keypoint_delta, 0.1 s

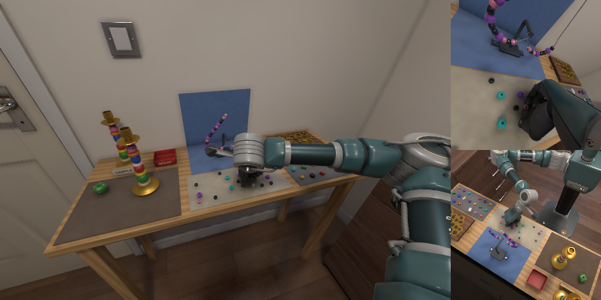R 70 404 409, 1 100 -1, 29 0 96, 1, tips 18 34 106, 19 57 107, 6 43 71, -10 40 62, -21 39 56. Base. Head -18 33. Camera 402, 0 55 83, 100 0 0

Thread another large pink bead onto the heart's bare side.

R498476501505501503501500495t500503499i500497499m500500498r500500497l500500498 B500500500
